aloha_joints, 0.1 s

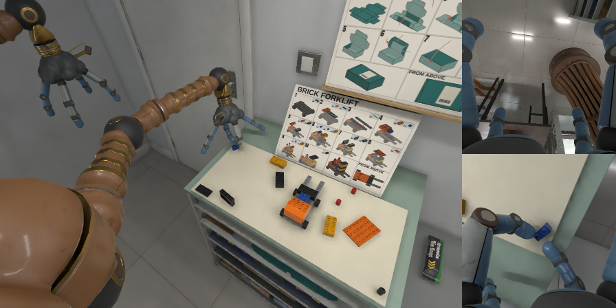R joints -3 77 84 66 86 95 108, 661 -622 47, -32 -5 -94, 93 15 -33, 23, tips 0 -22 163, 146 0 157, 0 21 163, -145 0 158. L joints 3 104 -85 64 -80 101 -27, 745 -119 335, 0 0 -100, 0 -100 0, 195, tips 0 110 179, 110 0 179, 0 -110 179, -110 0 179. Torso joints 308. Base. Camera -73 -448 748, 69 -14 -71, -29 -95 -9
[0.052, 1.813, -1.476, 1.116, -1.395, 1.759, -0.479, 1.00, 0.000, 0.110, 0.179, 0.110, 0.000, 0.179, 0.000, -0.110, 0.179, -0.110, 0.000, 0.179, -0.055, 1.347, 1.475, 1.154, 1.500, 1.666, 1.877, 0.12, 0.000, -0.022, 0.163, 0.146, 0.000, 0.157, 0.000, 0.021, 0.163, -0.145, 0.000, 0.158, 0.308, 0.000, 0.000, 0.000]

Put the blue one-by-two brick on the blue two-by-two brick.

[0.052, 1.815, -1.475, 1.114, -1.394, 1.760, -0.480, 1.00, 0.000, 0.110, 0.179, 0.110, 0.000, 0.179, 0.000, -0.110, 0.179, -0.110, 0.000, 0.179, -0.053, 1.328, 1.473, 1.149, 1.522, 1.657, 1.879, 0.12, 0.000, -0.022, 0.163, 0.147, 0.000, 0.158, 0.000, 0.021, 0.163, -0.146, 0.000, 0.158, 0.307, 0.000, 0.000, 0.000]
